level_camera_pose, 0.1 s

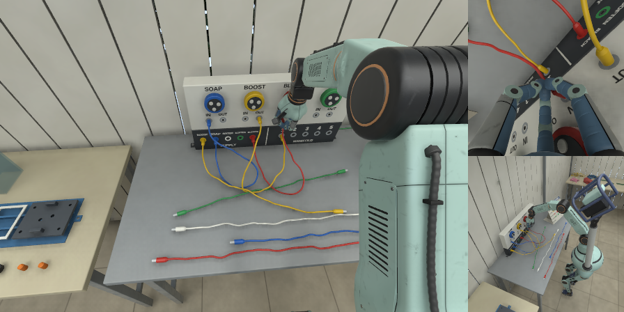R 190 512 606, -2 96 30, -26 -29 92, 0, tips 0 -8 148, 7 0 146, -4 1 146. Base. Head -6 49. Camera 676, 0 75 66, 100 0 0
R548628401498596530474471592000t500500500i500500500m500500500 B500500500 E500500

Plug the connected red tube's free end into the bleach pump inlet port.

R548628401498595530474471592031t500525483i471488477m528486476
